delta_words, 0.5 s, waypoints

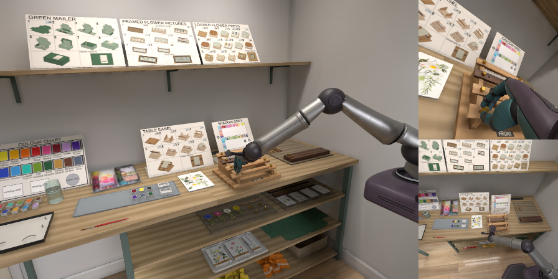R 123 479 1096, -14 94 31, -6 -32 94, 6, tips 15 33 124, 24 53 125, 7 55 125, -10 43 56, -22 42 51. Base. Camera 580, -1 27 96, 100 4 0

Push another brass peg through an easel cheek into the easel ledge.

R right 1 down 2 away 1 close 6t502508498i498496499m499495498r499500500l501499500 B500500500
